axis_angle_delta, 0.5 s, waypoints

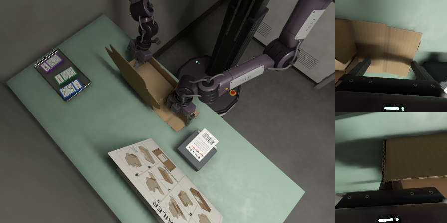R 494 -183 25, 53 -3 -85, 5 100 0, 9. L 510 138 30, 18 5 -98, 2 100 6, 110. Base. Camera 760 314 902, -24 -24 -94, -72 70 1

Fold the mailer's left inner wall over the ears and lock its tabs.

right position: 0.0 0.2 -0.6; rotation: 0.13 -0.98 0.15 1.6; gripper: 0.0
left position: 0.0 -1.4 5.0; rotation: -1.00 0.02 0.00 20.5
base: 0.0 0.0 0.0
